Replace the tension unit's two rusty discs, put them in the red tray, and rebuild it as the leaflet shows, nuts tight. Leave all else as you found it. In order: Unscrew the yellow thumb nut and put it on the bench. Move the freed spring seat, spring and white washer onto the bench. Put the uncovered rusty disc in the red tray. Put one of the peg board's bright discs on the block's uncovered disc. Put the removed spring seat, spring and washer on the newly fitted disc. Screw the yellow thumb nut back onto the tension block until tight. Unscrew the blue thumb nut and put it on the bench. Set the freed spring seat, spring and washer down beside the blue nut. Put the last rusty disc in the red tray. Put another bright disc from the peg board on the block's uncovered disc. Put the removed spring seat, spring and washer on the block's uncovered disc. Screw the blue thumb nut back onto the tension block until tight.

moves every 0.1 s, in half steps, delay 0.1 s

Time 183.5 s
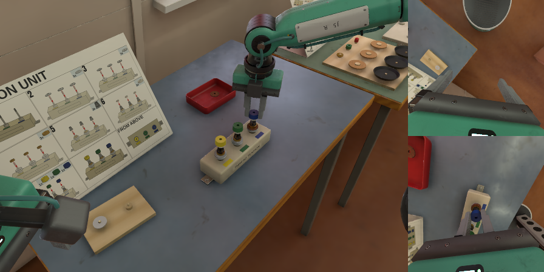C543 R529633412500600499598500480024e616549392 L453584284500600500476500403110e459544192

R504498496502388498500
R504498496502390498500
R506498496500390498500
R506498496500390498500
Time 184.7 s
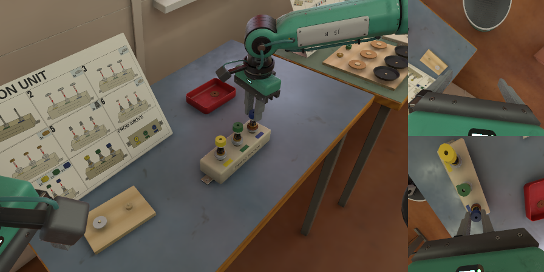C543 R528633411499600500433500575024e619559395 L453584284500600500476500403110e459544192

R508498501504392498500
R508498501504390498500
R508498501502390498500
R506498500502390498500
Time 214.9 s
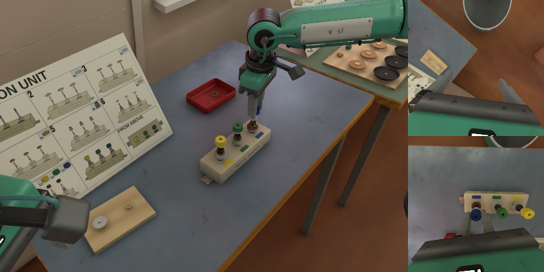C543 R529629412499600500448499415025e621562395 L453584284500600500476500403110e459544192

R541478433500528500500
R552496416500534500500
R550522419500536500500
R541544435500538500500e524482478
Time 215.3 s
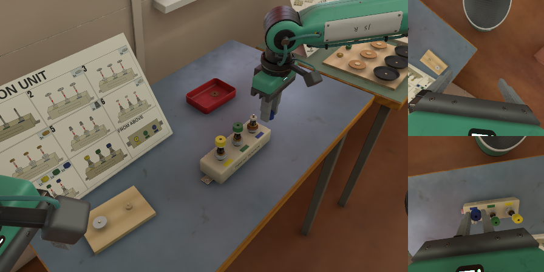C543 R538625398499600501433500426025e629554388 L453584284500600500476500403110e459544192

R525562462498538500500
R511574483498536500500
R505578492500528500500
R502576496500520500500
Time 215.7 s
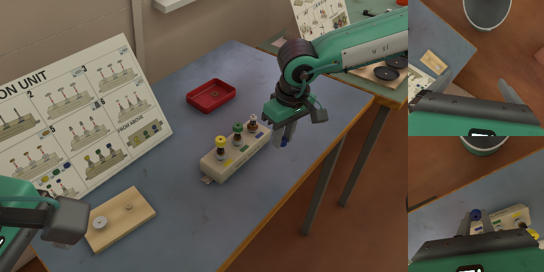C543 R543638389500600500414500448025e631552386 L453584284500600500476500403110e459544192

R502566498500512502500
R502556498
R502538498502500500500
R502520498
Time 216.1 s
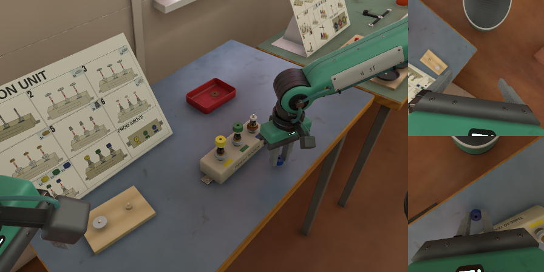C543 R543654389499600500410499457025e626555390 L453584284500600500476500403110e459544192

R502506498
hold
hold
hold
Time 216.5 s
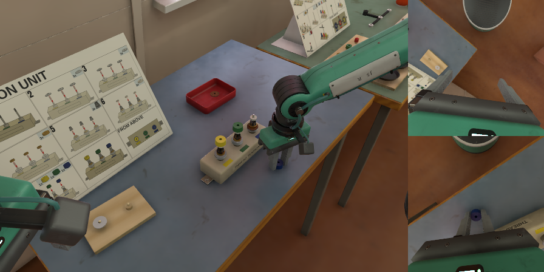C543 R543656389499600501410500457025e625556391 L453584284500600500476500403110e459544192

R502498498
hold
hold
R500498498
R502498498
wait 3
R500498498500500500511
hold
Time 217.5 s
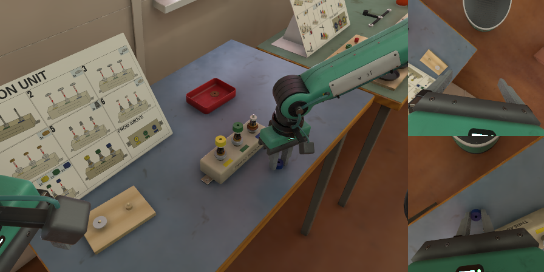C543 R544656389499600501410500457025e625555390 L453584284500600500476500403110e459544192

hold
hold
R502492496
R502476496
R500454498
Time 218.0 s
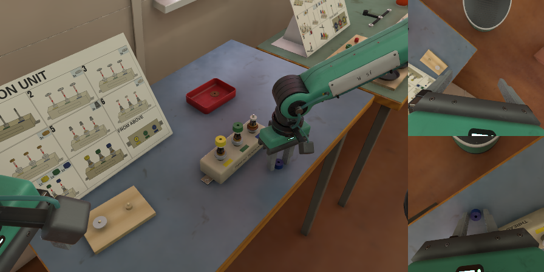C543 R543656389500600501410500457036e625555390 L453584284500600500476500403110e459544192

R500426498
R500402500
R495396508
R484404521
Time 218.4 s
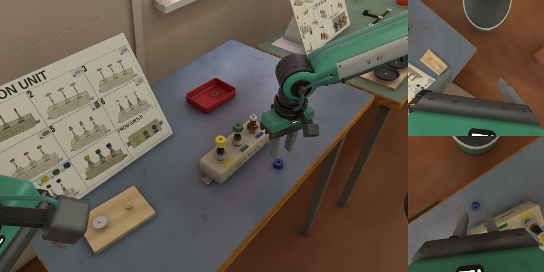C543 R543638389499600501410500457036e631550385 L453584284500600500476500403110e459544192

R468434548
R452464575
R446490584
R450508579500500500489
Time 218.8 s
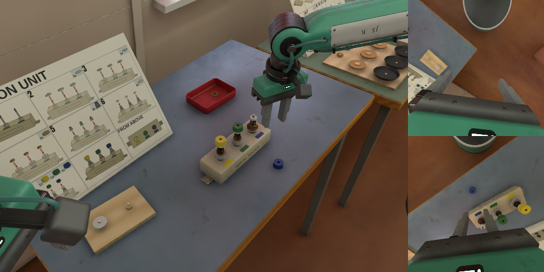C543 R537626399500600501410500457036e628553388 L453584284500600500476500403110e459544192

R468536552
R486558523
R498558506
R502546498
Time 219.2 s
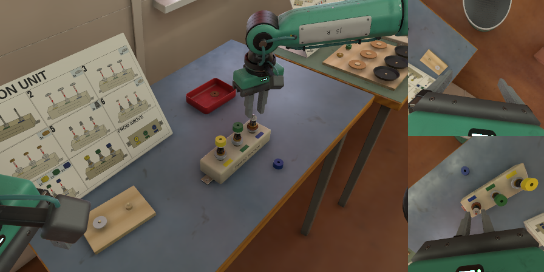C543 R529635412500600500410500457025e619561395 L453584284500600500476500403110e459544192

R502530498
R502514498
R502504498
hold
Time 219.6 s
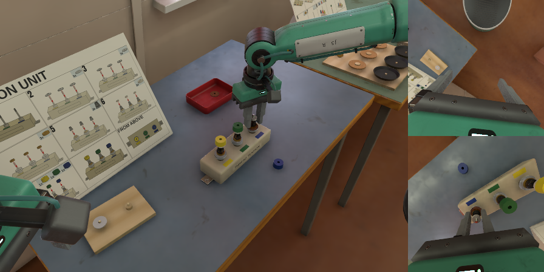C543 R529641412500600500410500457025e618562396 L453584284500600500476500403110e459544192

hold
hold
R500502498
R500504498
R502506498
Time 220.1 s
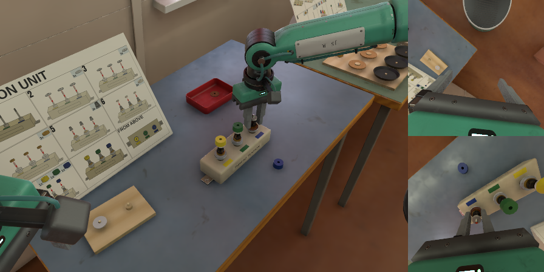C543 R529641412500600501410500457025e618562396 L453584284500600500476500403110e459544192

R502506498
R502498498
hold
hold
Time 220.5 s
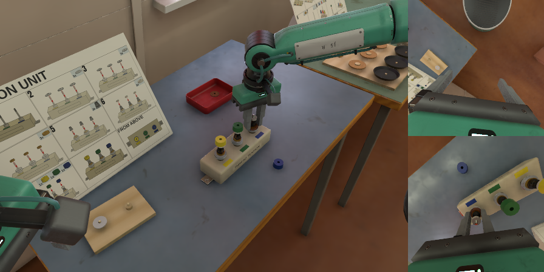C543 R529642412500600501410500457025e617562396 L453584284500600500476500403110e459544192

hold
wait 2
R502498496500500500486
hold
R502498498
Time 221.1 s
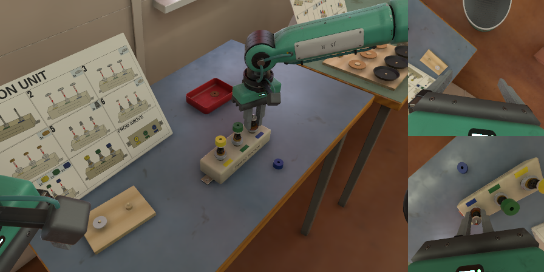C543 R529642412500600500410500457019e618562396 L453584284500600500476500403110e459544192

hold
hold
hold
R502480498
R502460498
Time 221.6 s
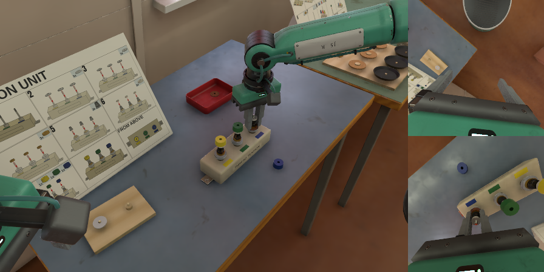C543 R529642412500600500410500457019e618562396 L453584284500600500476500403110e459544192

R502446498
R504444494
R515448489
R534456480
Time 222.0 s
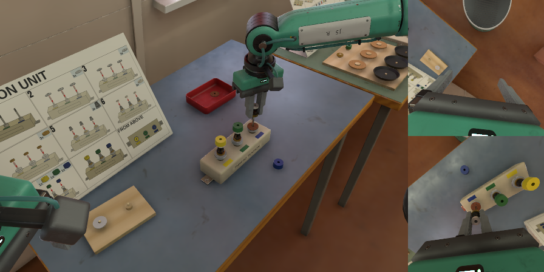C543 R529631412500600500410500457019e619560395 L453584284500600500476500403110e459544192

R559472464
R580490450
R588500444
R586510446500500500500
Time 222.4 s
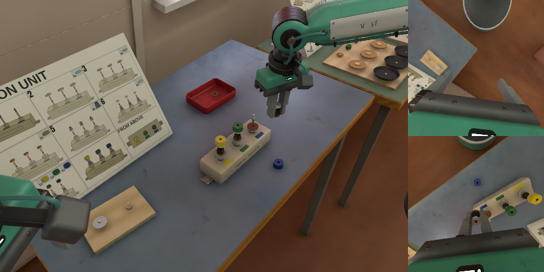C543 R543627403499600501410500457019e630550385 L453584284500600500476500403110e459544192

R569532459
R548552471
R527568484
R513574493
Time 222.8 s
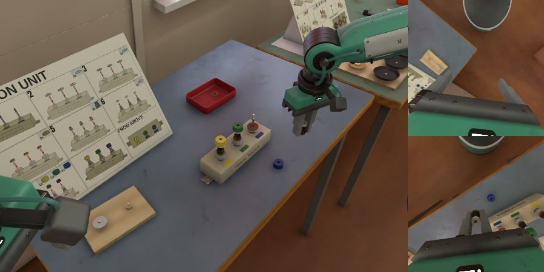C543 R556636395499600501410500457019e640544375 L453584284500600500476500403110e459544192

R504574496
R502570498
R502558498e482522527
R502542498e486520521
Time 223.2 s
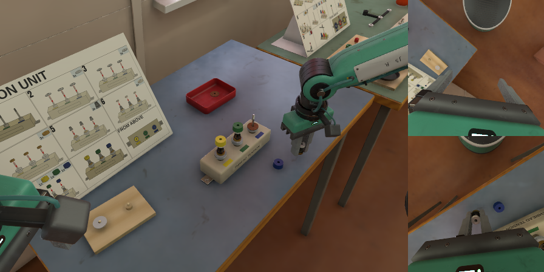C543 R557652395500600500410500457019e636547380 L453584284500600500476500403110e459544192

R502524498
R500512498
R500504498
hold
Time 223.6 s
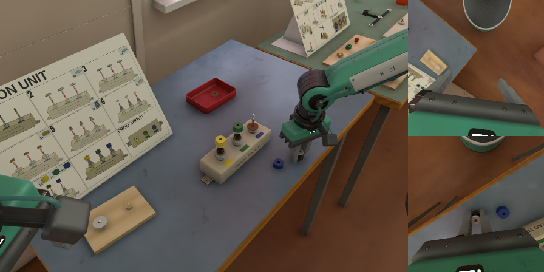C543 R557657395500600501410500457019e634550383 L453584284500600500476500403110e459544192

hold
R500498498
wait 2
R502498498
R502498498500500500523
hold
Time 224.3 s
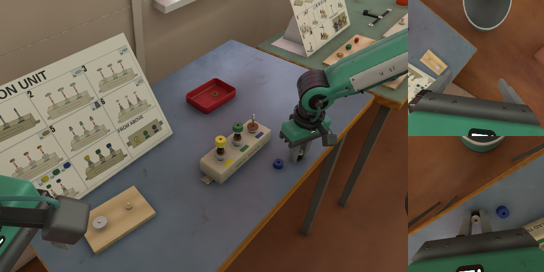C543 R557657395499600500410500457019e634550383 L453584284500600500476500403110e459544192

hold
hold
hold
R500484498
R500464496
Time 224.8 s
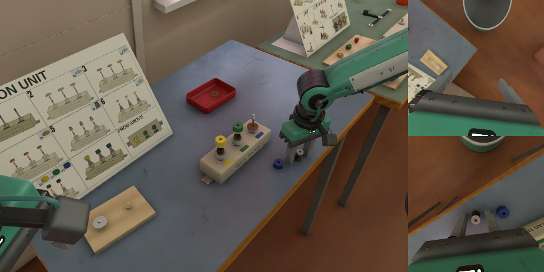C543 R557657395500600500410500457042e634549382 L453584284500600500476500403110e459544192

R500438496
R500416498
R498402500
R494402502
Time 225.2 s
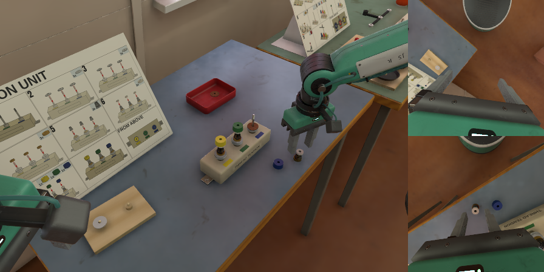C543 R557645395499600501410500457042e638546378 L453584284500600500476500403110e459544192

R471420514
R444440530
R425468543
R418490548
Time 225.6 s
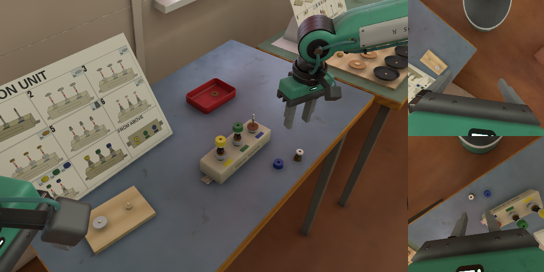C543 R550627399500600501410500457042e637545378 L453584284500600500476500403110e459544192

R416502546e429558571
R421508544
R446528530
R475552514
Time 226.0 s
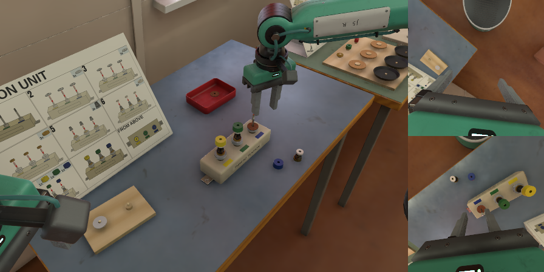C543 R531627411500600500410500457042e620558394 L453584284500600500476500403110e459544192

R494562504502500502500
R502558498
R502542496
R500526496
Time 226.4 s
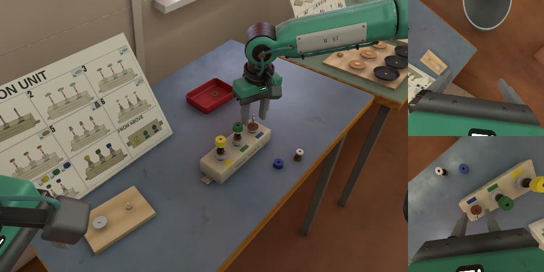C543 R529639412500600501410500457042e618560396 L453584284500600500476500403110e459544192

R502510498
R502500498
hold
R502498498500500500478
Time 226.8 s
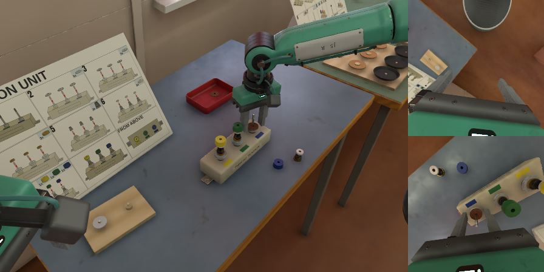C543 R529643412499600501410500457042e617561396 L453584284500600500476500403110e459544192

hold
hold
hold
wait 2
R502478498500500500490
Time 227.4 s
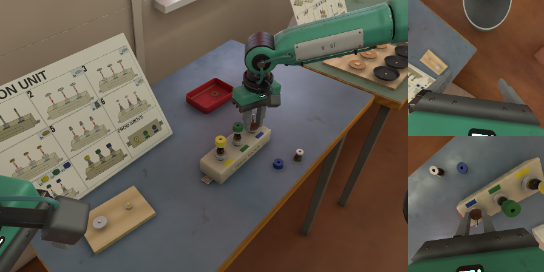C543 R529643412499600500410500457027e617561396 L453584284500600500476500403110e459544192

R502458498
R502446498
R500442498
R498440502
